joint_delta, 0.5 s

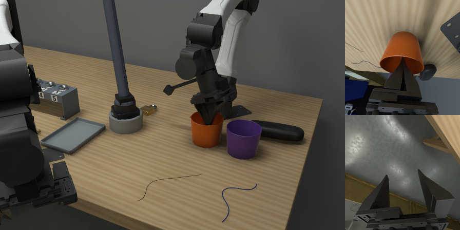R joints 0 23 77 79 88 1, 394 -294 919, 1 3 -100, 1 100 3, 75. L joints 56 -25 138 63 113 81, 177 176 857, 36 16 -92, -43 90 -1, 0. Camera 914 -289 1333, -80 39 -46, 43 90 0

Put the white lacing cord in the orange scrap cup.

L507505512485500506512
